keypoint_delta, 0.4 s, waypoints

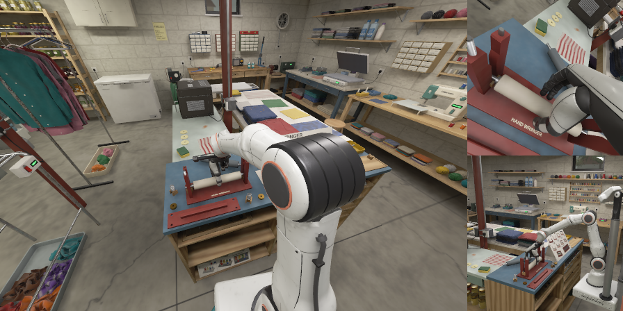R -87 606 572, 5 99 -16, -30 17 94, 58, tips 21 26 177, 33 106 178, 9 106 178, -14 57 94, -30 55 84. Base. Camera 676, 0 62 78, 100 0 0

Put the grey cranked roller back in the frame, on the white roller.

R502444503493503502499499514t500500500i500501500m500500500r500501499l500500500 B500500500
